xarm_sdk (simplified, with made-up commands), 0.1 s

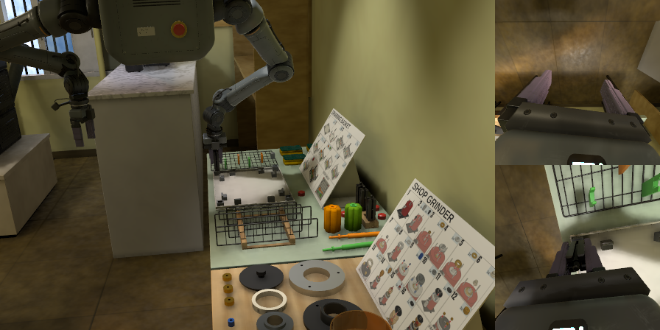R 377 -189 71, 21 -2 -98, -9 -100 0, 27. L 251 310 251, 0 0 -100, 96 -28 0, 94. Base. Camera -1559 19 742, 93 -16 -34, -19 -98 -4
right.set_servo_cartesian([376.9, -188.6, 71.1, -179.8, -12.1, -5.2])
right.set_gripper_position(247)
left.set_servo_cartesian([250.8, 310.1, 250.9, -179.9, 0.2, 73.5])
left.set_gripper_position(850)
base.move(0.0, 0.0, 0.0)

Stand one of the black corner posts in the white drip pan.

right.set_servo_cartesian([376.2, -189.2, 62.1, -180.0, -12.0, -5.2])
right.set_gripper_position(3)
left.set_servo_cartesian([250.6, 310.1, 250.9, -179.9, 0.2, 73.5])
